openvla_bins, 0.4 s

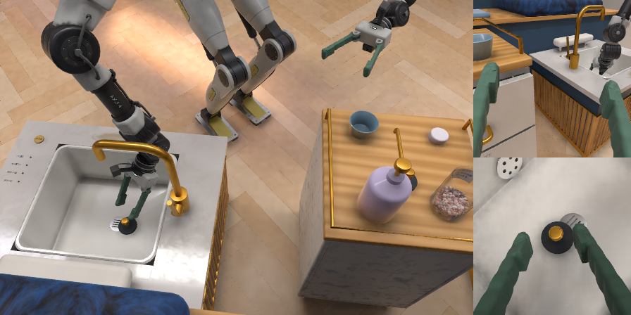R -344 159 1203, -42 81 42, -72 -58 39, 52. L 309 -273 1085, -68 65 -34, -72 -49 50, 124. Camera 1191, -1 -55 -83

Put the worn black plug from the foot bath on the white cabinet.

125 136 136 128 128 128 106 128 128 128 128 128 128 255
